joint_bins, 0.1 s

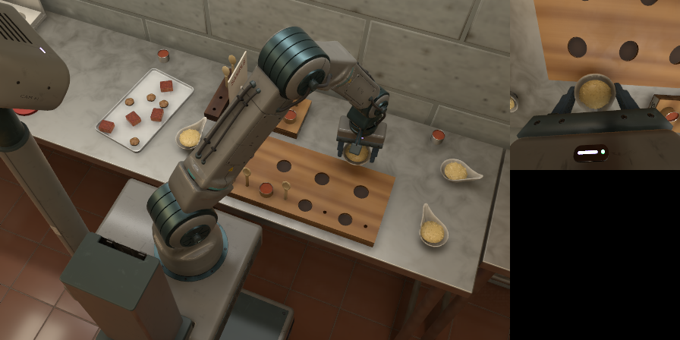R joints 37 35 5 110 -6 34 -37, 464 -265 85, 1 -1 -100, -16 99 -1, 71. Torso joints 554. Base. Camera -364 -349 1279, 49 22 -85, 39 -92 -1

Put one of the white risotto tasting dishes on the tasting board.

125 122 126 143 130 119 135 155 128 128 128 128
